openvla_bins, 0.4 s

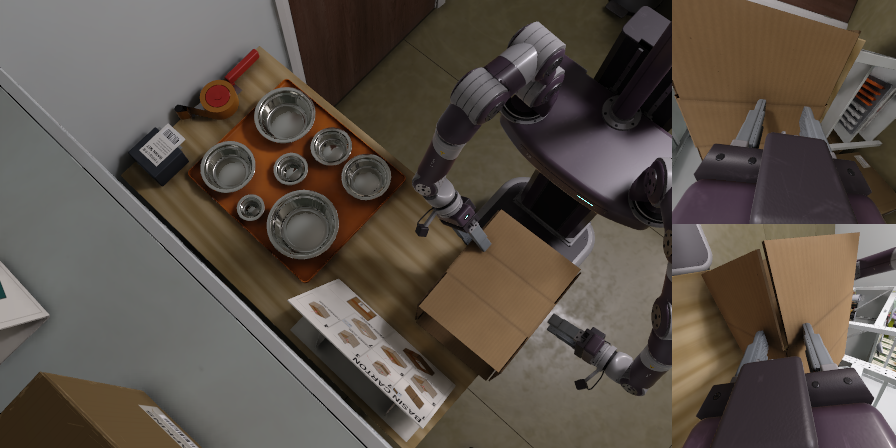R 343 42 1641, 59 65 48, 46 22 -86, 52. L 549 252 1688, -73 -50 47, 25 43 86, 50. Base. Camera 2649, -7 -30 -95

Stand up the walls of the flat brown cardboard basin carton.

128 128 128 128 128 128 138 120 118 116 154 96 134 136 128 128 128
